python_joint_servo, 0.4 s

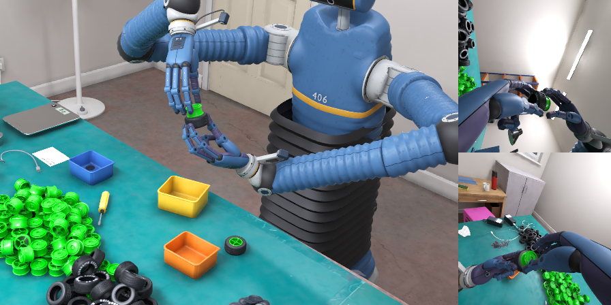R joints 102 26 -60 96 -99 84 -132, 745 44 394, -15 27 -95, 90 44 -1, 52, tips 16 40 145, 23 108 142, 6 108 142, -11 108 137. L joints -64 138 53 118 -59 -74 -80, 725 74 346, 9 -57 82, -100 -2 9, 49, tips 15 -51 143, 26 -114 141, 6 -114 142, -9 -28 62. Torso joints 224. Camera 1682 962 979, -66 -57 -49, -68 73 7
right.servo_j([1.779, 0.456, -1.041, 1.668, -1.722, 1.459, -2.299])
right.gripper.move(0.052)
right.move_thumb(0.016, 0.040, 0.145)
right.move_index(0.023, 0.108, 0.142)
right.move_middle(0.006, 0.108, 0.142)
right.move_ring(-0.011, 0.108, 0.137)
left.servo_j([-1.112, 2.413, 0.931, 2.063, -1.030, -1.297, -1.405])
left.gripper.move(0.049)
left.move_thumb(0.015, -0.051, 0.143)
left.move_index(0.026, -0.114, 0.141)
left.move_middle(0.006, -0.114, 0.142)
left.move_ring(-0.009, -0.028, 0.062)
torso.move(0.224)

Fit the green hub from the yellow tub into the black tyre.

right.servo_j([1.805, 0.457, -1.027, 1.641, -1.698, 1.480, -2.318])
right.gripper.move(0.058)
right.move_thumb(0.015, 0.035, 0.144)
right.move_index(0.023, 0.108, 0.143)
right.move_ring(-0.010, 0.108, 0.137)
left.gripper.move(0.034)
left.move_thumb(0.022, -0.090, 0.127)
left.move_index(0.024, -0.093, 0.144)
left.move_middle(0.006, -0.092, 0.143)
